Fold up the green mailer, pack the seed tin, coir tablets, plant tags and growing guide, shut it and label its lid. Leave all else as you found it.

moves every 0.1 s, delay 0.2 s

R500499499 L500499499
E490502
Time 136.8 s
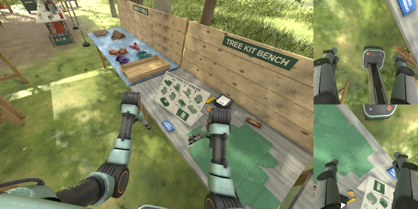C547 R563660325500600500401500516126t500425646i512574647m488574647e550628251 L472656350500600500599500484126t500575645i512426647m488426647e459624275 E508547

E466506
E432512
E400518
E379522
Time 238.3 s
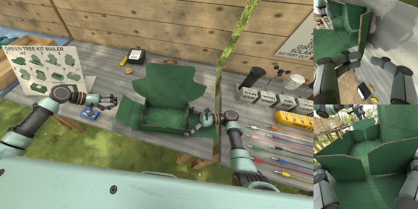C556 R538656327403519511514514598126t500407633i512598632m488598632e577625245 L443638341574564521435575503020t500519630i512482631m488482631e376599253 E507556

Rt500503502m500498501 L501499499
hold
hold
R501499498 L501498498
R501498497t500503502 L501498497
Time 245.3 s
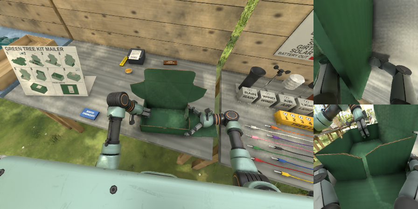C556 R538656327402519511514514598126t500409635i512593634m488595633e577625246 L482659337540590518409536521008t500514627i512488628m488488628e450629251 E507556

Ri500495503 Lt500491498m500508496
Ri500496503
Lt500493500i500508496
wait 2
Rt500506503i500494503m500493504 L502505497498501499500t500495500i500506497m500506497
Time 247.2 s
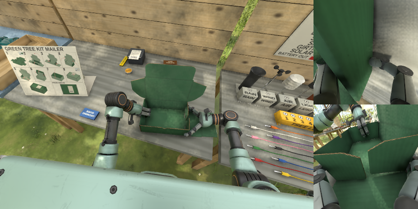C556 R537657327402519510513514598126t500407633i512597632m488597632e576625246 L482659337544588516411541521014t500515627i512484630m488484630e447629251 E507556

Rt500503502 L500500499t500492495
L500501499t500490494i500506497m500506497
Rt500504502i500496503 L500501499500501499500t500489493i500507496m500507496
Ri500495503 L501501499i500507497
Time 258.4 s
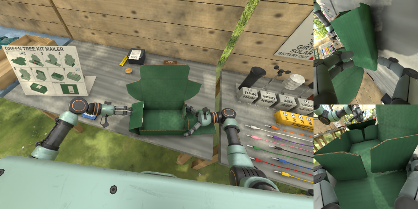C556 R536656327402519505507514599126t500407633i512598631m488597632e575625249 L464645331583554517444576532050t500534631i512467632m488467632e391614246 E507556

L517498499500499500500
Rt500502501i500498501 L518490499500499502500
L520487499500498505500
Ri500499501 L520490499500497507500
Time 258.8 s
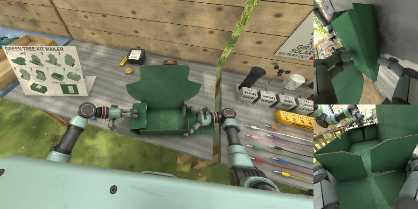C556 R536656327402519504507513599126t500407634i512597632m488597632e575625249 L471647331583553518444577531050t500534631i512467632m488467632e401621243 E507556

L520492500500497509500
L515495500500497507500
Rt500501501 L508497500500498504500
hold
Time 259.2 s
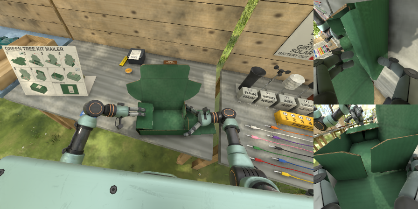C556 R536656327402519505507514599126t500407633i512598631m488597632e575625249 L479644331576561521435571528050t500535631i512467632m488467632e413626243 E507556

Rm500500499 Lt500499500
hold
L501502501499499504500t500499501i500499501m500499501
L503508505497497512500
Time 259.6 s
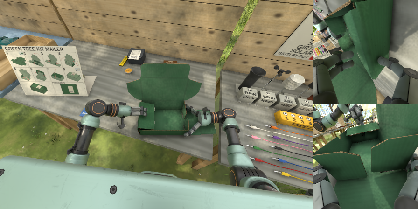C556 R536656327402519505507514599126t500406633i512598631m488597632e575625249 L480644331575563522434569527050t500535631i512467632m488467632e417627243 E507556

Rm500502499 L504513506496495518500
L505516502495494519500
L504517498495494517500t500499500i500501500m500501500
L502517497495495514500t500496498i500504499m500504499
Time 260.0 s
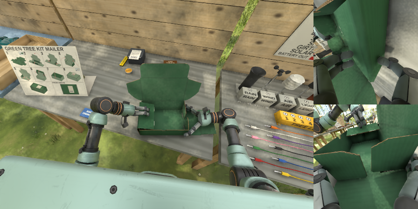C556 R536656327402519505507514599126t500406633i512598631m488598632e575625249 L481648333562575523421558522051t500534632i512466633m488466633e428629245 E507556

Rm500499500 L499516498496497510500
L497515498497498507500
L496513499498499505500
L497510499t500498500i500502500m500501500
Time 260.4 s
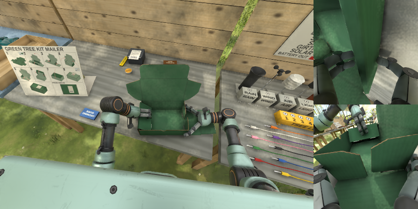C556 R535656327402519505507513599126t500406633i512598631m488597632e574625249 L481655332546586521411544514045t500531630i512468632m488469632e445630244 E507556

R500499499499499500500t500501501i500499501 L497508499i500503500m500502500
R499499499t500501500i500501500m500501500 L497507498t500493497i500508497m500507497
Rt500501500i500500499m500501500 L497504499
R498499500500499500500i500499500m500499501 L497501499t500494498i500507498m500505498
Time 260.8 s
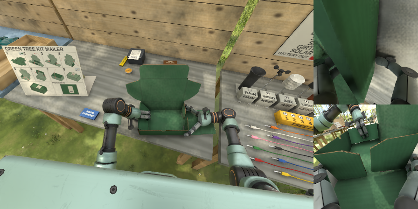C556 R535656327402519504507514599126t500406633i512598632m488597632e575625249 L480660332543588521410541513041t500529630i512470632m488471632e446630244 E507556

R499500500500498500500i500501500m500497502 L498499499t500495499m500503499
R498500500t500503502i500500501m500499500 L499498499t500494499i500505499m500504499
R498500500500498500500t500505503i500497503m500499501 L499498499t500494498i500506498m500504499
R498500500500498500500t500504503 L498498499t500493498i500506498m500505499
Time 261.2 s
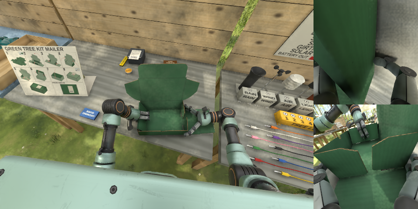C556 R535657327402518502505514599126t500407633i512600631m488597633e575624251 L479661332543588521410541513032t500525628i512475630m488476629e445630243 E507556

R498500499i500496502m500497503 L498497498500501499500t500492498i500507498m500505499
R498500499500499499500t500502501m500496503 L499497498500501496500t500491497m500505498
Rt500502501 L499497499500501493500t500491497i500508498m500506498
R498499499500499500500 L499497499500502491500t500490496i500508497m500507497
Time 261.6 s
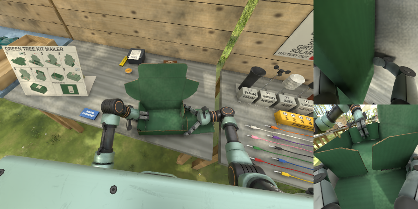C556 R535657327402518501503514599126t500408634i512599631m488597632e574624252 L478660331544588520410542513028t500523629i512477630m488479629e444630243 E507556

L499497499500503488500i500509496
L499497499500504485500t500490497i500509496m500508497
L499496499501505483500t500489496
L499495499501505483500t500488495i500510496m500509496
